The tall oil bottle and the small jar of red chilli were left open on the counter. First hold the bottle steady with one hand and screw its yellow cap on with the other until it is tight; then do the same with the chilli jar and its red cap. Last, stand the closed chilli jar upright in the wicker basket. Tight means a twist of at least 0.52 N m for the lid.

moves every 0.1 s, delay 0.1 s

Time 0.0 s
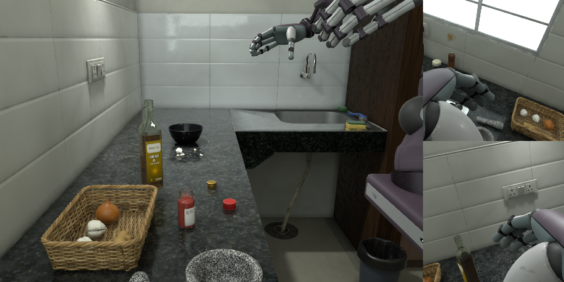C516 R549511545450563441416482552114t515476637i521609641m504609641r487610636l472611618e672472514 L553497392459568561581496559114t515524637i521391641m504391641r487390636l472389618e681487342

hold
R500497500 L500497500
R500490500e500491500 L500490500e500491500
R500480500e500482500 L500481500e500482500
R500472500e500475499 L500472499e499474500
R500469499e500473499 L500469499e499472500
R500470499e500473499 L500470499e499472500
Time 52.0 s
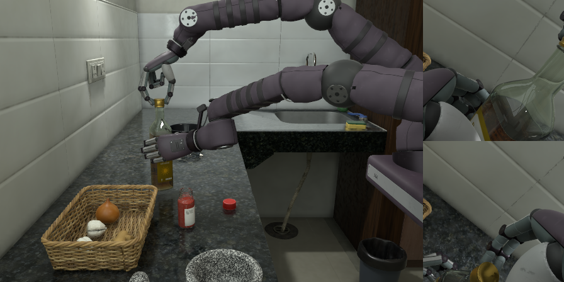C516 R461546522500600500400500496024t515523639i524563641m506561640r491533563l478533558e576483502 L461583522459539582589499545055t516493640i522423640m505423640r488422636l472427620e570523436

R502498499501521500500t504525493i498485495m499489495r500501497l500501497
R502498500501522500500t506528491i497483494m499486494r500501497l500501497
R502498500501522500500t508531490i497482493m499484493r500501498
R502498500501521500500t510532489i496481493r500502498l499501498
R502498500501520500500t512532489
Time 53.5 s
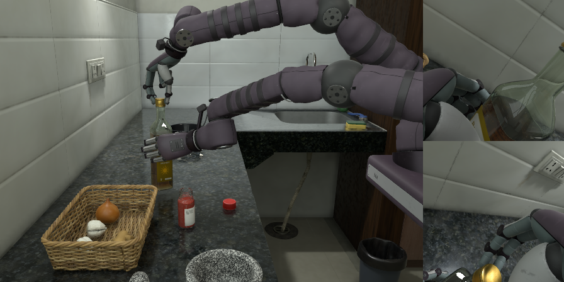C516 R462546522499600500423500564021t506524639i526559640m506562640r491536558l477536552e573486480 L461583522460538583590499544055t515493640i522424641m505423640r488422636l472427620e570523436

hold
Rt515533487i495477490m500492496
R501499497500496500500t504515496i499486496m500503502
R500499497500489500500t496498501i501498500m500507504
R500499497500482500500t496496500i500501500m500508503
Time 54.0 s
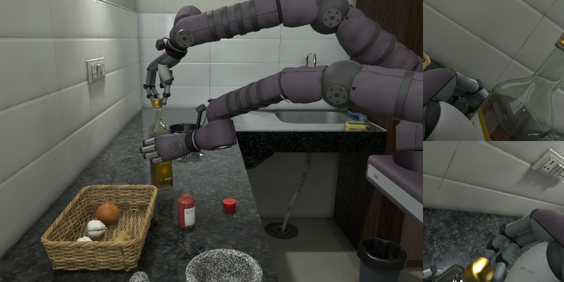C516 R462546522500600500424500564016t518526639i525565641m505549634r491536558l477536552e573486480 L460583522459538583589499545055t516492640i522422641m505422640r488422636l472427620e570524436

R499499496499478500500t497495500i500503500m500508502 Lt497465493
R499497496500476500500t499489499i500509499m500514501r500499503l500499502
R499493496500476500500t501480500i499518499m501522502r500497507l500498505
R500488497500477500500t501485500i499511499m501524501r500496508l500498505
R501484498500479500500m501511502r500498507l501499506
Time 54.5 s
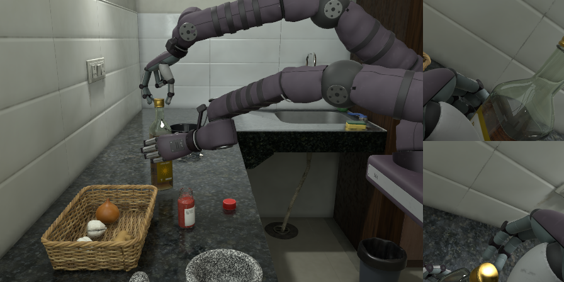C516 R461546521500600500408500539046t514511639i525576641m505570639r491535561l477535554e575482487 L461583522459538583589499545055t515493640i522423641m505422640r488422636l472427620e570523436

R502483499499482500500t500499500m500501501r500499505l501498505
R502484499499486500500l501498504
R502487499500491500500i500499500r500500502
R501492499500495501500l500500501
hold
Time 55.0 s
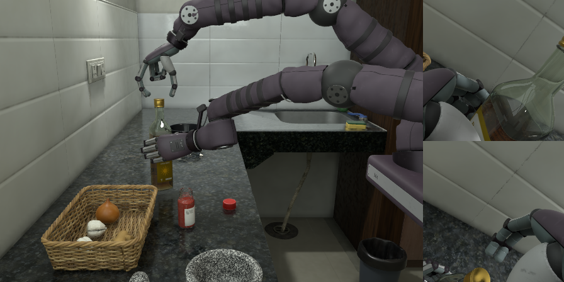C516 R461540521500600500401500515061t515504639i524580640m506580640r491532569l478532562e577481496 L461583522459538583589499545055t515493640i522423641m505422640r488422636l472427620e570523436

hold
hold
hold
R502504498500494500500t500509500i500495500m500495500
R501510499500488500500
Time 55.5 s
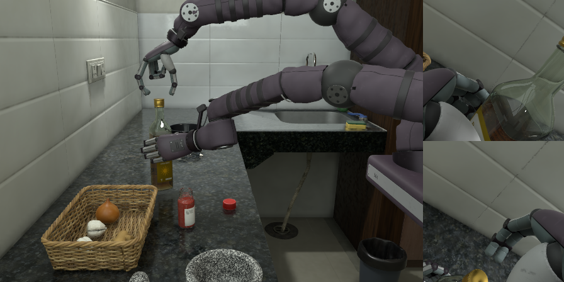C516 R461539521500600500401500514061t515504639i524580640m506580640r491532570l478532562e577480496 L461583522459538583589499545055t515493640i522423641m505422640r488422636l472427620e570523436

R501514499500484500500i500495500m500495500
R501514500500483500500t500499500i500495500m500495500
R501513499499484500500t500498500
R501510499499487500500t500499500 Ll501500500
R501506499500491500500t500498500i500500501
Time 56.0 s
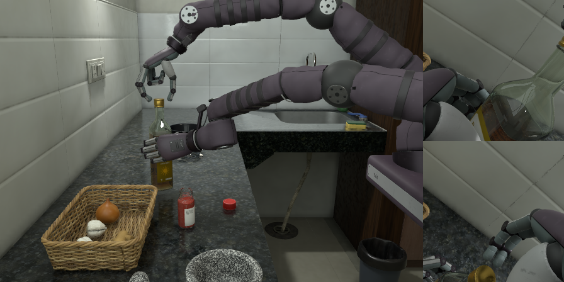C516 R461544521500600500400500493045t515511639i524571640m506571640r491532570l478532562e576483502 L461583522459538583589499545055t515493640i522423641m505422640r488422636l472427620e570523436

Rt501504500i500497500m500497499r500500499
R502500499t500502500i499500500m501500500r501500500
Rt501505500i500498499m500498500r500500499
Rt500500501i500502500m500502501r500500501
hold
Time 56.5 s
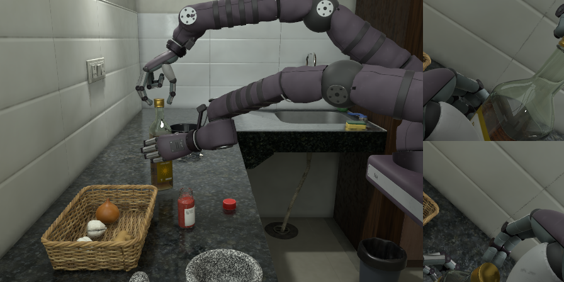C516 R461546521500600500401500486041t515513639i523570640m506569640r491532569l478532562e575484505 L461583522459538583589499545055t515493640i522423641m505422640r488422636l473427620e570523436

Rt500510500i500489500m500489500
Rt500513500i500488500
Rt500512500i500488500m500487500
Rt500505499i499497499m500498499r500500499
R502500499500501500500t501519494i498491496m500492495r500500497l500500498
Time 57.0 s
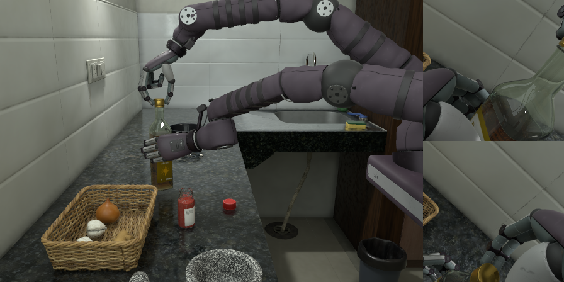C516 R461546521500600500401500486026t515521641i524562642m506561642r491532570l478532562e575484505 L461583522459538583589499545055t515493640i522423641m505422640r488422636l473427620e570523436

Rt503532488i497485493m499486491r500500496l500500497
R501499499t504535487i497482492m499483491r500500496l500500497
R501498499t504535488i497481493m499481492r500501496l500501497
R501498499500504500500i497481493r500501496l500501497
R501498499500510500500r500501497l500501497
